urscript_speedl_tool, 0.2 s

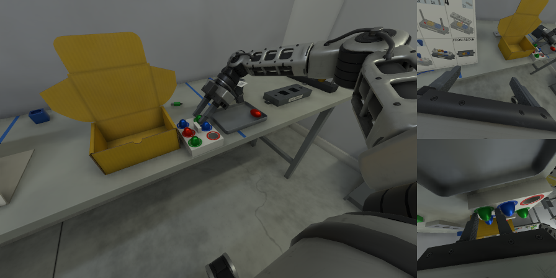R -31 290 438, -62 71 -34, 48 0 -88, 37. L -411 118 -26, 0 58 82, 100 -2 2, 110. Base. Head -28 42. Camera 336, 0 67 74, 100 0 0

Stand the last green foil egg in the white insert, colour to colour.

speedl(in_tool([0.000, 0.000, 0.000, 0.00, 0.00, 0.00]), a=5) # right
rq_move(170) # right
speedl(in_tool([0.000, 0.000, 0.000, 0.00, 0.00, 0.00]), a=5) # left
rq_move(0) # left
set_base([0.000, 0.000, 0.00])
set_head([0.00, 0.00])
